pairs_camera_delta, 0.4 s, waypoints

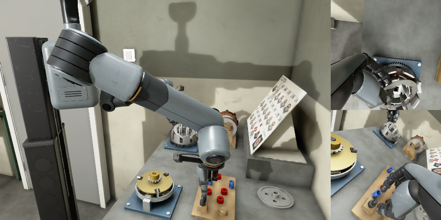R 121 239 675, 2 95 30, 18 -30 94, 13, tips 17 26 124, 25 67 125, 6 43 75, -13 40 67. L 78 66 1181, 43 70 -57, 19 -69 -70, 11, tips 17 -33 123, 25 -61 125, 6 -61 124, -13 -40 63. Base. Camera 524, -1 -95 -30

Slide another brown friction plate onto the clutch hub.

R: grip=+1 thumb thumb_x=+0 thumb_y=+0 thumb_z=+0 index index_x=+1 index_y=+0 index_z=+0 middle middle_x=+0 middle_y=+0 middle_z=+0 ring ring_x=+0 ring_y=+0 ring_z=+0 | L: position x=-4 y=-7 z=+5 grip=+1 thumb thumb_x=+0 thumb_y=+0 thumb_z=+0 index index_x=+0 index_y=+0 index_z=+0 middle middle_x=+0 middle_y=+0 middle_z=+0 ring ring_x=+0 ring_y=+0 ring_z=+3
